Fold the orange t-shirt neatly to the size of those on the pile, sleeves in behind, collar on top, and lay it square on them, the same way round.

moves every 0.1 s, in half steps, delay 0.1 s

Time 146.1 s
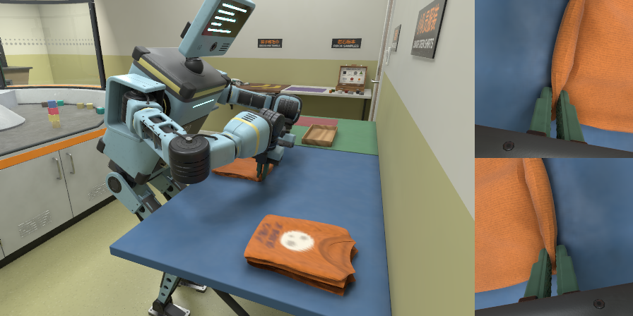C521 R521606484494596526591517461008e471564415 L534606513477596485410484540008e549567597

R502508499
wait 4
R502500499 L503500501501500497500
R503490498499500498500 L503490501
R504476500498500497500 L503478498500498496500
R504462500499500494500 L503464498497498495500
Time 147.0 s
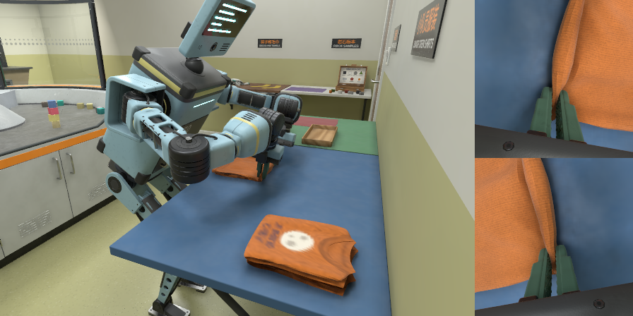C521 R522604484495596526591515461008e471563415 L534604513479597485409486540007e550566596

R504452500498500492500 L502452499497498495500
R505448497498500492500 L503448498499498494500
R508444498498500492500 L505446497498498492500
R510444497496500493500 L505444497498498492500
R510444497496500493500 L506444499498498492500
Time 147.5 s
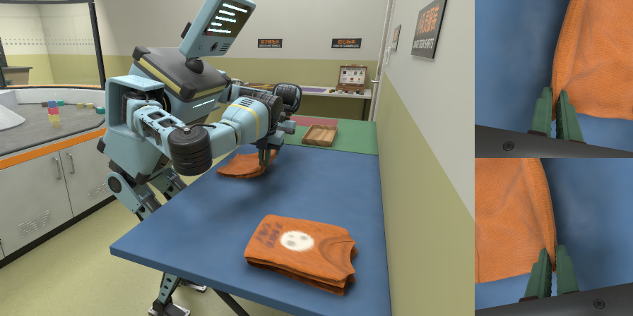C521 R523590483502597523592507461008e472556414 L535590512485597482408493539007e551559595

R510444497498500492500 L510444497498500492500
R510444497498498492500 L511444496498500492500e503460494
R512444497496498493500 L511444496496498493500e502460496
R514446496495500491500 L511444496495498491500
R514446496497500490500 L512446497495500491500
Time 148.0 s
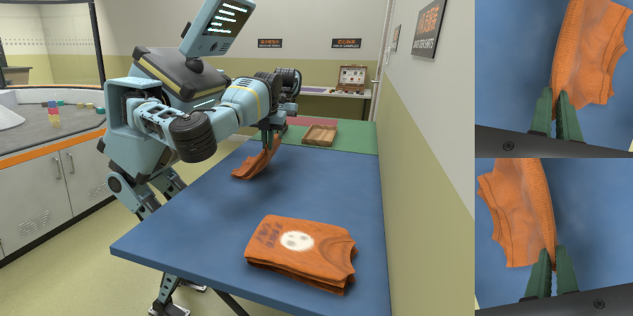C521 R526576483508597521592501462008e475547415 L537576511492598480407500538007e552549594

R513446495497498490500 L514446496497500490500
R515448494495498491500 L515448494497500490500
R518450494495500491500e503462505 L517450493497500490500
R519450493497500490500e504466507 L518450494497500490500
R523450491496500489500e504470507 L522450494494500490500
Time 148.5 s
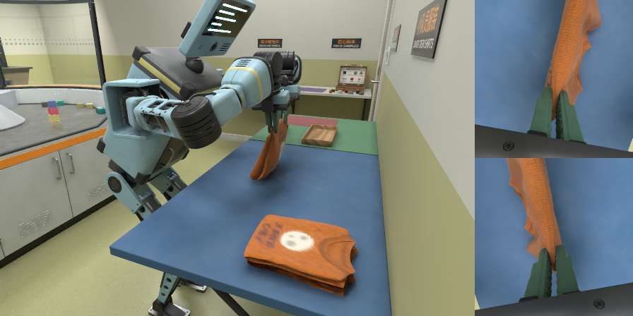C521 R530562481516597517592491462008e476539417 L542562510501597476408510538007e551540592

R525452490496500489500 L526452492494500490500e497460502
R529452490494500490500 L529452490496500489500e492448502
R531452489494500490500 L531452489496498489500e492450498
R532452488496500489500 L532452488496500489500
R534454487496500489500 L534454487496500489500
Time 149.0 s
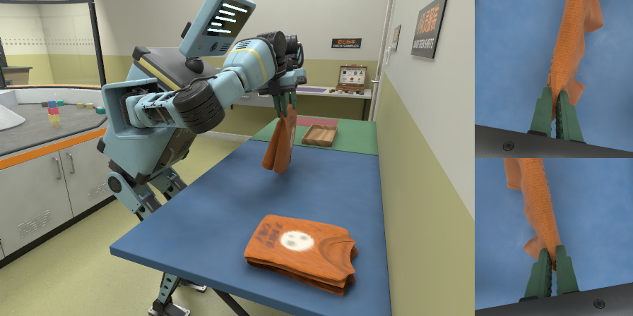C521 R538547479527595513591479463008e478531420 L550548508511595472410521537007e550529592

R536456486495500487500 L538454485495500487500
R538456485495500487500 L539456487495500487500
R536460486496500489500 L537458488496500489500
R531466489497500490500 L532466488495500491500
R525474490495500491500 L525474490495500491500
